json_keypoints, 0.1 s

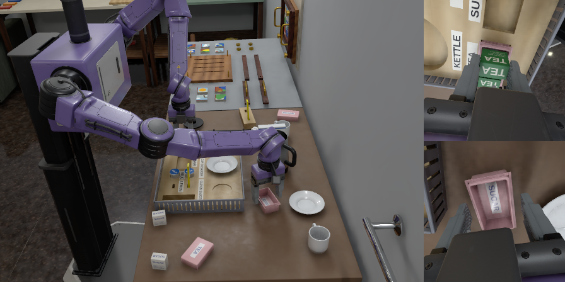R 648 -168 39, 0 0 -100, 89 45 0, 72. L 332 80 97, 0 0 -100, -99 -12 0, 40. Base. Camera 651 -1191 937, -14 82 -56, 99 13 -5
{"right": {"points": [648.1, -168.0, 158.7, 606.5, -188.7, 38.8, 688.8, -147.3, 38.5]}, "left": {"points": [332.0, 80.6, 216.5, 301.9, 76.6, 96.6, 361.6, 84.0, 96.5]}, "base": [0.0, 0.0, 0.000]}

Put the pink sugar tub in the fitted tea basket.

{"right": {"points": [648.0, -168.2, 150.3, 606.7, -188.8, 30.4, 689.0, -147.5, 30.2]}, "left": {"points": [331.4, 81.1, 197.4, 302.7, 77.1, 77.3, 360.4, 84.1, 77.4]}, "base": [0.2, 0.0, 0.000]}
